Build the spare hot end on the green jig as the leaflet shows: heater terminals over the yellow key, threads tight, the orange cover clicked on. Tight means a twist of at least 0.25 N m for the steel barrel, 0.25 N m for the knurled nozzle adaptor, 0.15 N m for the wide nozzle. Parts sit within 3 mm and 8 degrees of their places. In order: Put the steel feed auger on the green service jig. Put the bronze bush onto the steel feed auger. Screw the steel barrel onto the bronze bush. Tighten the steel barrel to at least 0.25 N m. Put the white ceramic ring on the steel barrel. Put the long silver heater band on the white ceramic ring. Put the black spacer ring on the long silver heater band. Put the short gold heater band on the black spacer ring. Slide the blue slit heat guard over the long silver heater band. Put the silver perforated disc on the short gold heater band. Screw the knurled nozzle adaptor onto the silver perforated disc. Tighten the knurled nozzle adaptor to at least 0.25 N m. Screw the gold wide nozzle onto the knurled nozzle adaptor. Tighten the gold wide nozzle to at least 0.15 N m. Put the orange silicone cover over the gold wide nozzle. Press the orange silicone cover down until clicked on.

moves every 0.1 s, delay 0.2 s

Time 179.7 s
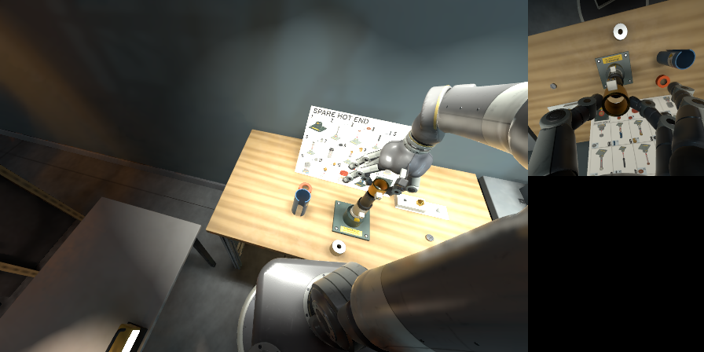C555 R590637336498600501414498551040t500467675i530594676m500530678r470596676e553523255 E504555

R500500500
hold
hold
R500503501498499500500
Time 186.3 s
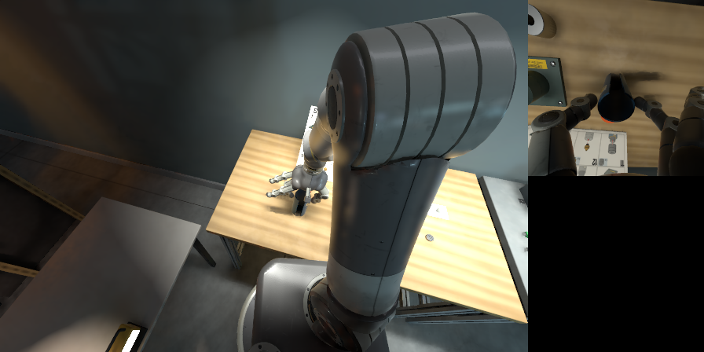C555 R538674348498600501403498525062t500456675i530621660m500541678r470625657e529527287 E504555

R500501499t500504500m500495500
Rt500500501m500499500
R500502500t500503500i500502498m500493499r500498502
Rt500507499i500498501m500488498r500493506
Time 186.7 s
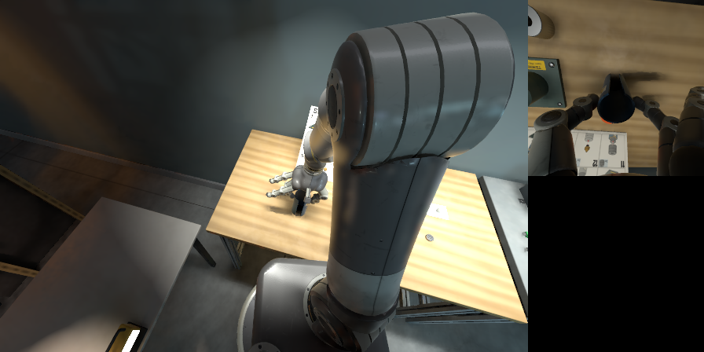C555 R538675348497600501404497526055t500459676i530621660m500538678r470625657e529528287 E504555

R501500500t500510498i500494505m500485497r500493506
Ri500493505r500492506
Rt500511498i500495504m500485497r500492506
Ri500496503r500492506
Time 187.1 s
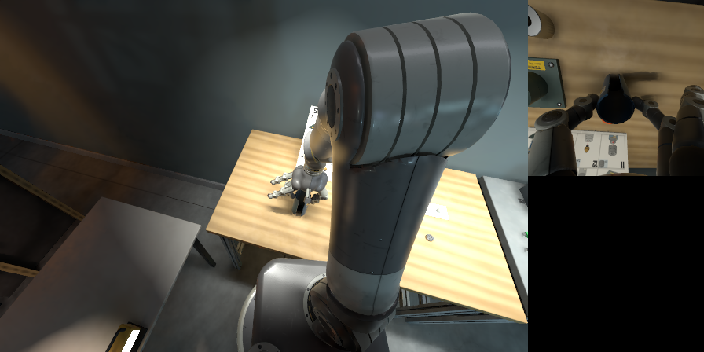C555 R538675348497600501404497526053t500460676i530615666m500536678r470618662e529528287 E504555

R500496500i500494504r500492505
R500491500i500497502r500492505
R500487500r500492505
R502483499i500498501r500492505
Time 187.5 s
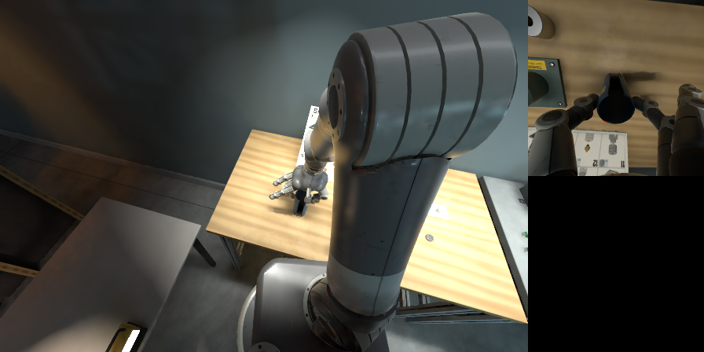C555 R538674347497600501404497526053t500460676i530610669m500536678r470610669e529527287 E504555

R506472499
R511462498
R518456496500501500500i500497502
R523454495
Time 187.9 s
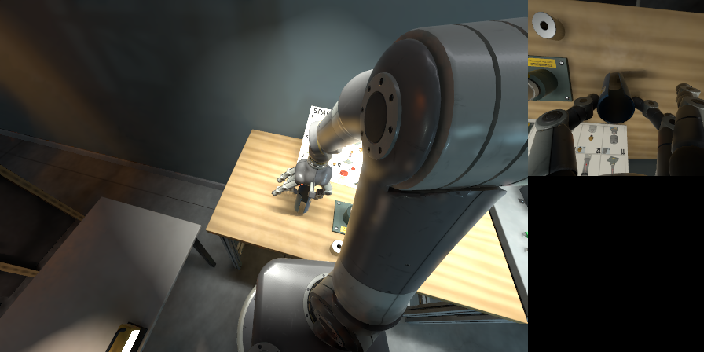C555 R540664347497600501404497526053t500460676i530606672m500536678r470600675e535525279 E504555

R527455494499501499500
R530457494499502499500i500500499
R532458494e525502470
R533459493i500499500
